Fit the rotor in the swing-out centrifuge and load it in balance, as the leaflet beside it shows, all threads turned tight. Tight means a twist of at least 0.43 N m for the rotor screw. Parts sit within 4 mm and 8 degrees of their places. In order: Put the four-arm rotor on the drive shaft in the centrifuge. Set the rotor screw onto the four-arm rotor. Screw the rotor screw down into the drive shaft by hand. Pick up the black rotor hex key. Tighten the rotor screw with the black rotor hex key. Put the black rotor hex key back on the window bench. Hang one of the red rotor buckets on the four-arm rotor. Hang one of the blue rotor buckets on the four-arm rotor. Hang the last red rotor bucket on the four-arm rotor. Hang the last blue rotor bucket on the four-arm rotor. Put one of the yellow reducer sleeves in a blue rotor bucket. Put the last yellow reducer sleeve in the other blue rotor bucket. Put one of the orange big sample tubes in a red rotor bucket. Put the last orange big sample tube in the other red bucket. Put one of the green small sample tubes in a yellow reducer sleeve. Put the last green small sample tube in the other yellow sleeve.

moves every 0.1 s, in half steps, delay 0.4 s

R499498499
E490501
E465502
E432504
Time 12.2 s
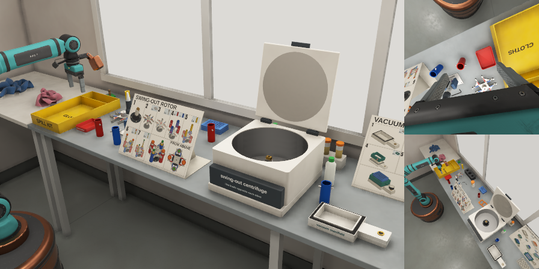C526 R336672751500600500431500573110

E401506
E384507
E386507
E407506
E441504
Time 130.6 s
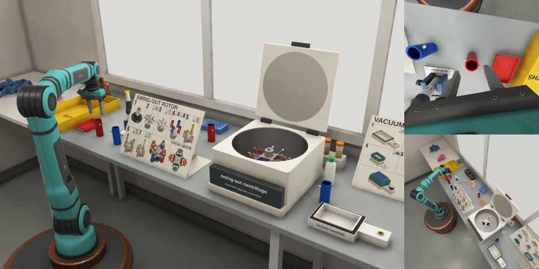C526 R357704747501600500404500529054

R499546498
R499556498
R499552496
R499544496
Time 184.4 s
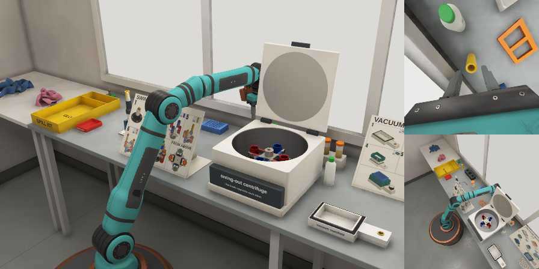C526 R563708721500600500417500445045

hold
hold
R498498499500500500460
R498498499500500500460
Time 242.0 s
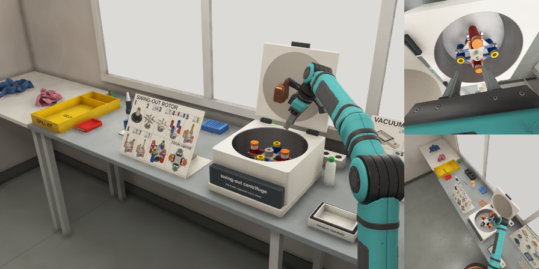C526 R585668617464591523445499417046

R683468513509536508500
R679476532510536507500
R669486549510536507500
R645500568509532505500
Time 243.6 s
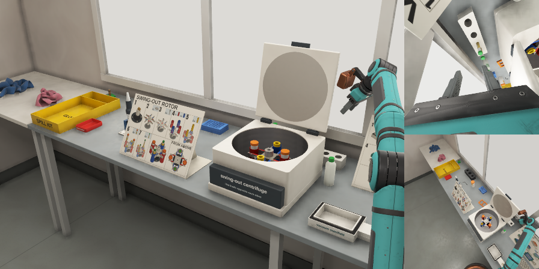C526 R641674656464585539427500432046

R466570506
R483544502
hold
R498506496
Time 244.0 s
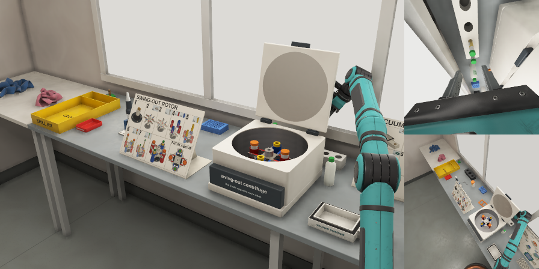C526 R626687664458587526449500414046

hold
hold
hold
hold
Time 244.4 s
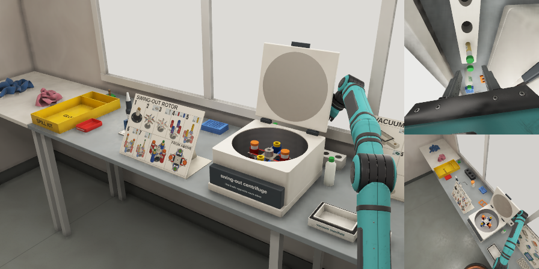C526 R622696665457587522455500411046

hold
R501512497500500500488
R501528497
R497542499
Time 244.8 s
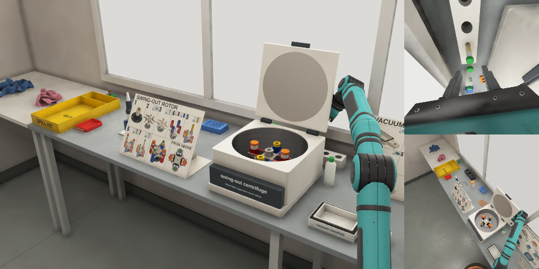C526 R622697665457587522455500411046

R492546502
R488542504
R487536505
R490522503
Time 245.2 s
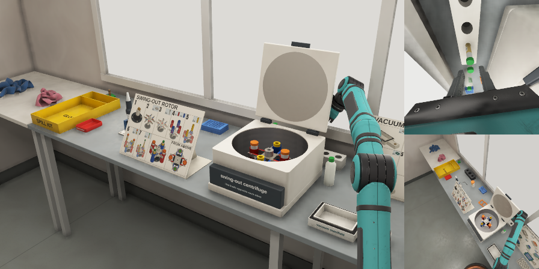C526 R622698665457587522455500411034

hold
hold
hold
hold
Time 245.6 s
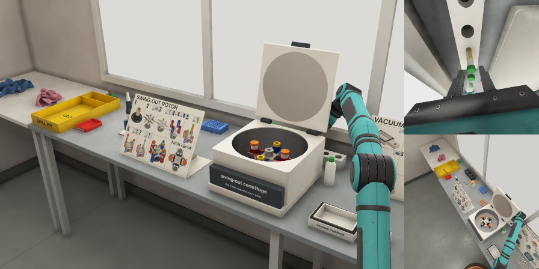C526 R620706666457588521455500411034

hold
R498496496500500500482
hold
hold
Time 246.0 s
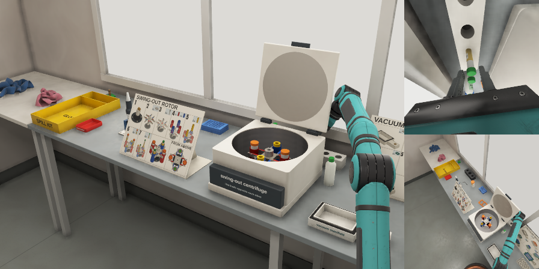C526 R620707666457588522455500411034

R501496497
hold
hold
hold
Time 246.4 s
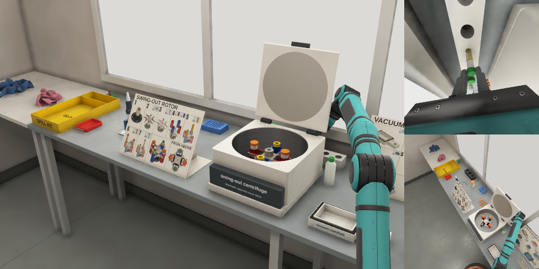C526 R620707666457588521455500411020

hold
R499474498
R499450498
R500424496
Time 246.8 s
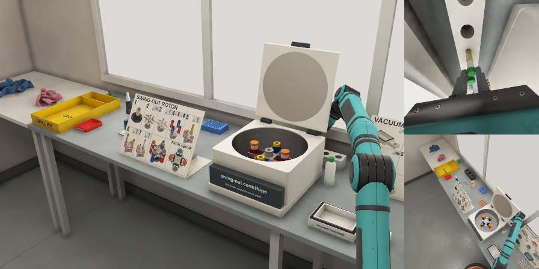C526 R620707666457588521455500411020

R503412496
R513410498502510504500
R527414500505520506500
R553410493508536512500
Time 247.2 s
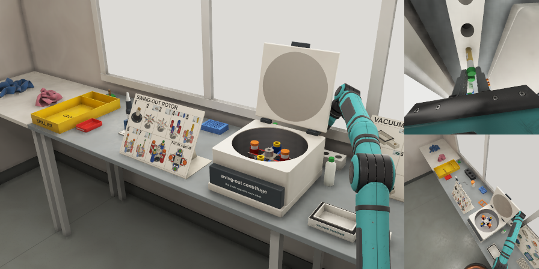C526 R620705667457588521455500411020

R575398483510548515500
R591382465511556514500
R599370446512558514500
R599362428512556508500
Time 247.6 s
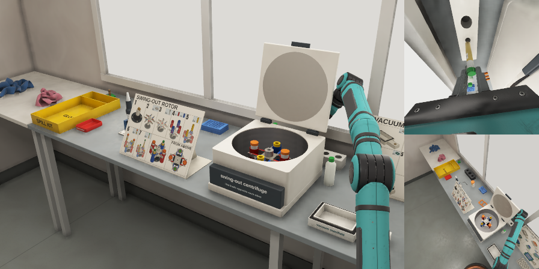C526 R622690667457587525450500413020

R591358413510550507500
R579358401507544504500
R566358394506540502500
R543360387503534499500
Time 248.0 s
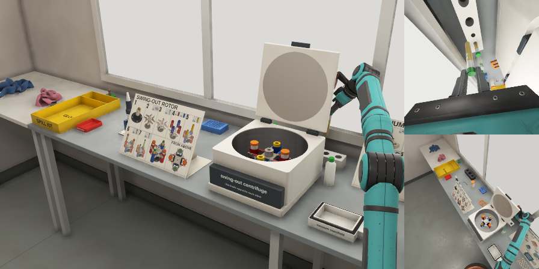C526 R636673662460581542427499431020

R519364383501528498500
R488378387498518499500
R457398397496508498500
R420424410493498497500
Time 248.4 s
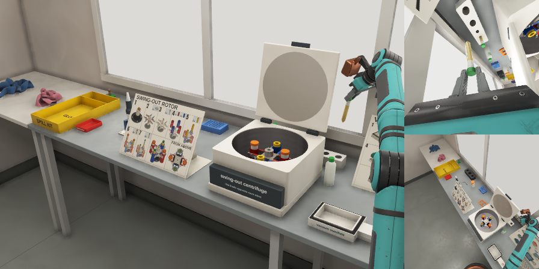C526 R648652647469578554413500451020

R388446426491490496500
R358474445489482495500
R334496462489474495500
R322518481489468495500
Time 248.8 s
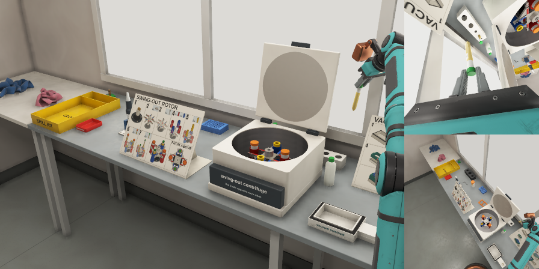C526 R646633630475579556409500459020

R318532497491464495500
R320546514491464495500
R325558528492462494500
R332570543494462495500
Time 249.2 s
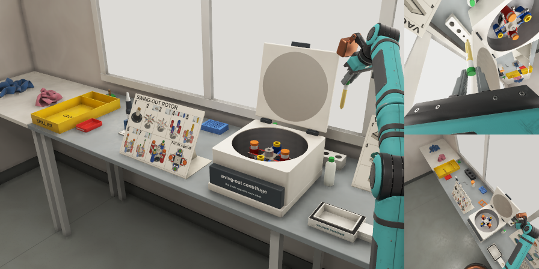C526 R628629623473582550412500453020

R343578553494462498500
R364590558496464499500
R388598558496470499500
R421604544499478499500
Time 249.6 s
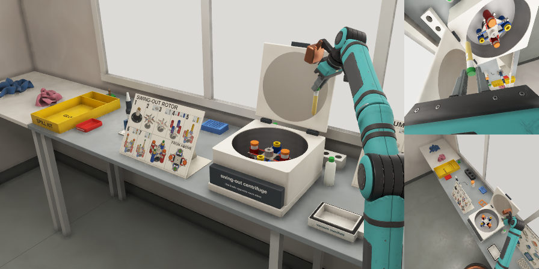C526 R600636624468586540422501437020

R451602528500486500500
R476590514
R490570503
R497546500
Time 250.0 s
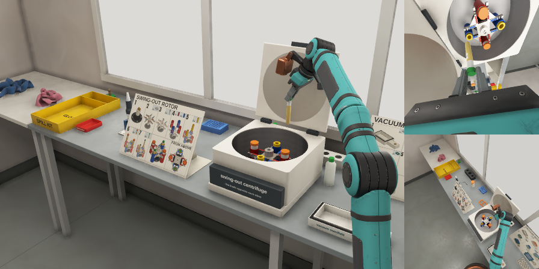C526 R576651634462588530437500422020

hold
hold
hold
hold
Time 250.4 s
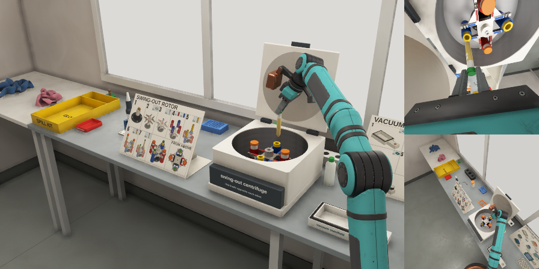C526 R572664637461587528441500419020

hold
hold
hold
hold
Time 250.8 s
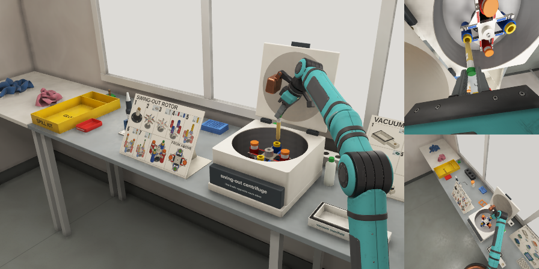C526 R572668637461588528441500419020

hold
hold
hold
R496508498
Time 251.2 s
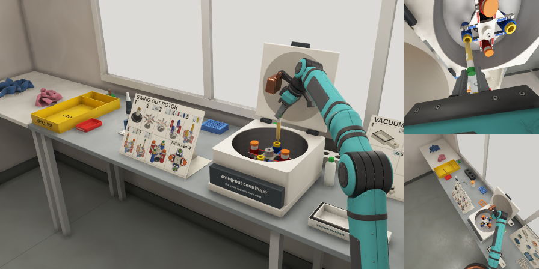C526 R572668637461588528441500419020

R494518499
R494528499498500501500
R497532500
R499534498
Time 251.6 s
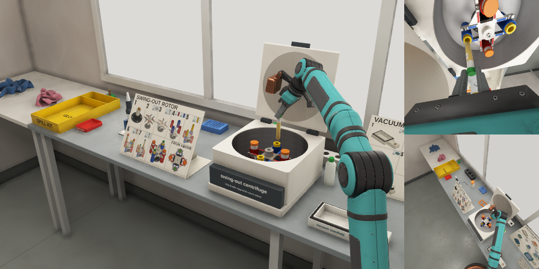C526 R572668637461588528441500419020

R500538497
R500544497
R500550497
R500560497
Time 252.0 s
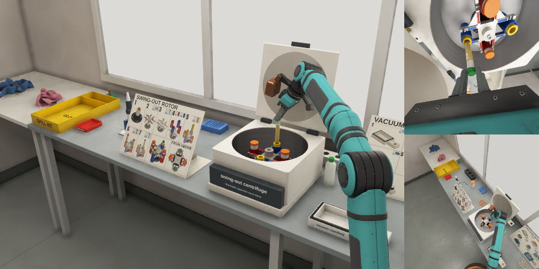C526 R571672638461588528441499419020

R501566494
R501566494
R501562494
R502552496
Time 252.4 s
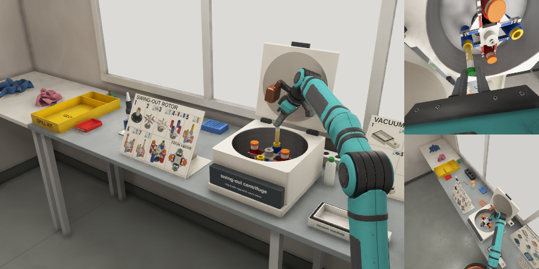C526 R571680638460588528441499419020

R502538496
R500524497
hold
hold
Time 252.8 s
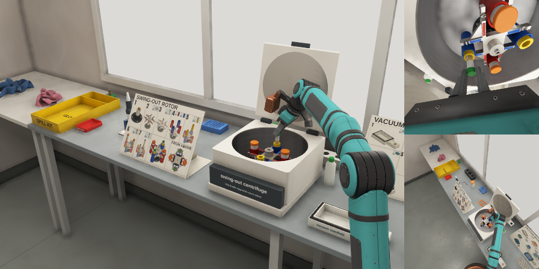C526 R571690638460587528441499419020

hold
hold
hold
R500498497500500500514
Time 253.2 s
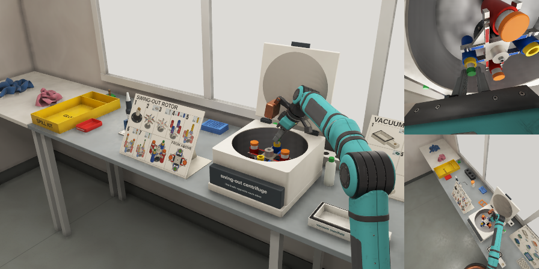C526 R571694638460587528441499419020

hold
hold
hold
R501492494
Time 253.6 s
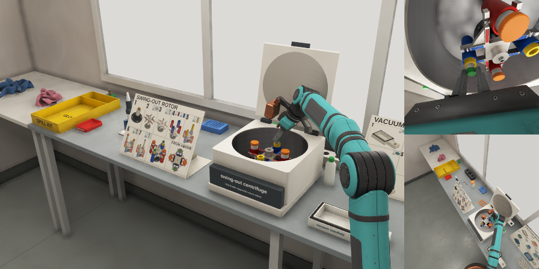C526 R571695638460588528441499419020

R507476490
R519456481
R534436465505500504500
R548422447510500510500
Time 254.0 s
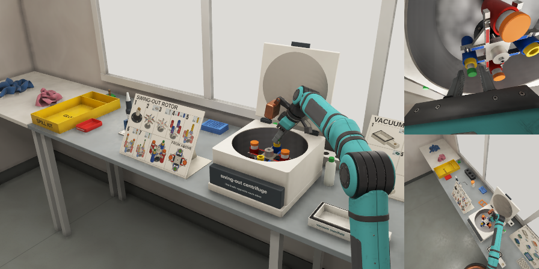C526 R571695638460588528441499419034

R575416430513502515500
R600416419515504521500
R626426422515508521500
R646436431514510519500
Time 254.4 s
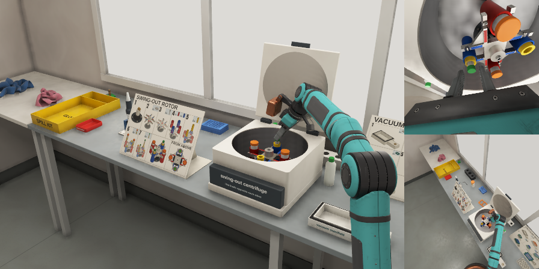C526 R574690636460587528441499419034

R661448448512514513500
R672456464510516510500
R678464481507520505500
R682472500501522502500
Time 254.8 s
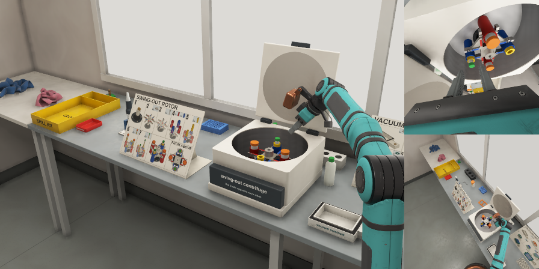C526 R587678625453581535440499420034

R677480524496526496500
R667490545493526493500
R641500568491526492500
R611508589490526491500
